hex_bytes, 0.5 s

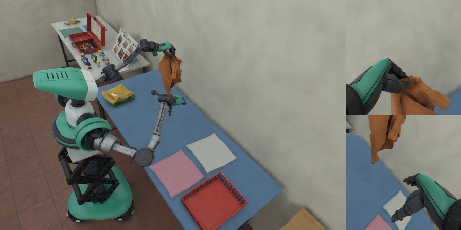R 85 955 1035, 10 99 14, 56 -17 81, 96, tips 15 -12 123, 21 105 124, 4 106 125, -13 107 122, -28 103 103. L 58 772 1356, 51 82 24, -75 57 -34, 2, tips 16 -35 125, 22 -53 127, 3 -53 127, -13 -48 122, -28 -49 109. Base. Camera 1395, 5 70 71, 100 -7 0

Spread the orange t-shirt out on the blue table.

8008008008008008000008008008008008008008008008008008008008008008007C0A8393477384E87CFFF800800800800800800800800800800800800800800800800800800
